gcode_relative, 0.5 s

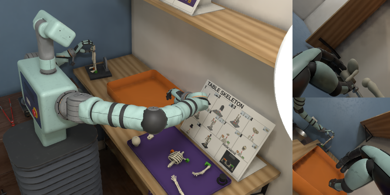R 481 -259 241, 4 50 -86, 7 86 51, 25, tips 12 21 105, 18 58 105, 3 58 105. L 470 553 195, 95 -20 -25, -24 9 -97, 25, tips 13 -20 104, 18 -57 105, 4 -57 105. Base. Camera -274 -1128 1059, 47 67 -57, 82 -57 2

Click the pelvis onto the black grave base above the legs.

T1 G91 G1 X0.0 Y0.0 Z0.0 A0.0 B0.0 C0.0 S24.8
T2 G91 G1 X-0.2 Y-0.1 Z-8.6 A0.0 B0.0 C0.0 S9.9
